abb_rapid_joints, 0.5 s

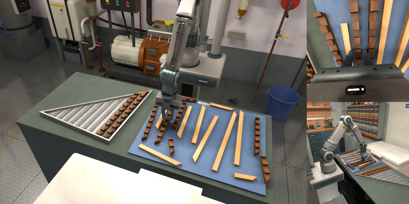R joints -11 35 -9 117 10 29 -6, 507 28 45, 0 0 -100, -2 100 0, 30. Torso joints 513. Base. Camera 1286 243 791, -73 -27 -63, -35 94 0
MoveAbsJ [-11.3,34.7,-9.2,116.8,10.4,29.4,-6.5], vmax, fine, tool0;
g_MoveTo 30.0;
Set_torso [513.4];
Set_base [0.0,0.0,0.0];

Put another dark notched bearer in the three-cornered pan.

MoveAbsJ [-11.1,35.4,-9.0,116.7,10.6,28.7,-6.6], vmax, fine, tool0;
g_MoveTo 0.0;
Set_base [0.1,0.0,0.0];
